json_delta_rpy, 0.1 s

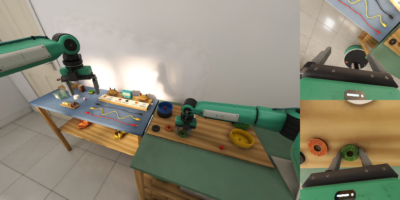R 576 -253 26, 1 0 -100, -27 -96 0, 51. L 632 261 315, 0 0 -100, 0 -100 0, 110. Base. Camera 144 -8 584, 82 -8 -56, -9 -100 0

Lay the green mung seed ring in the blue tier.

{"right": {"position": {"x": 0.7, "y": -0.1, "z": 6.1}, "rotation": {"roll": 0.0, "pitch": -0.4, "yaw": 0.0}, "grip": 0.44}}
